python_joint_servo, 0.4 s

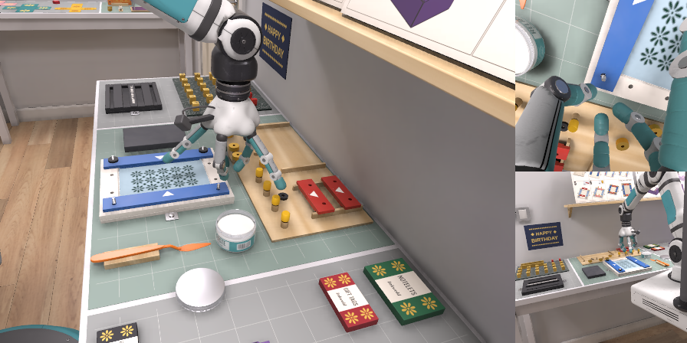R joints 16 20 100 0 62 -55, 561 -144 64, -3 1 -100, 78 62 -2, 28, tips 0 -22 146, 111 -36 130, 13 18 147, -12 18 147, -113 -37 129. Torso joints 505. Base. Camera 230 -668 462, 51 66 -55, 81 -58 6
arm.servo_j([0.281, 0.352, 1.739, -0.001, 1.082, -0.952])
arm.gripper.move(0.028)
arm.move_thumb(0.000, -0.022, 0.146)
arm.move_index(0.111, -0.036, 0.130)
arm.move_middle(0.013, 0.018, 0.147)
arm.move_ring(-0.012, 0.018, 0.147)
arm.move_little(-0.113, -0.037, 0.129)
torso.move(0.505)
base.move(0.000, 0.000, 0.000)

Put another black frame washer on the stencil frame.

arm.servo_j([0.337, 0.577, 1.435, -0.001, 1.140, -0.500])
arm.move_thumb(0.000, -0.022, 0.147)
arm.move_index(0.113, -0.037, 0.129)
